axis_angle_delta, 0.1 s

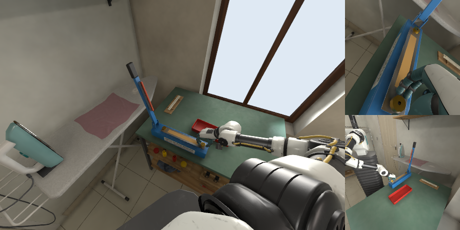R 309 -433 95, -1 0 -100, 91 41 -1, 32, tips 15 24 124, 24 70 125, 6 71 125, -10 41 65, -21 39 58. Base. Head -33 46. Camera 58 -50 792, 58 -37 -72, -54 -84 0

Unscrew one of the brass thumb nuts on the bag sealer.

position: 0.0 0.1 0.0; rotation: -0.02 -0.03 -1.00 14.4; gripper: 3.2; thumb: 0.0 0.0 0.0; index: 0.0 0.0 0.0; middle: 0.0 0.1 0.0; ring: 0.0 -0.1 0.1; little: 0.0 0.0 0.2
base: 0.0 0.0 0.0
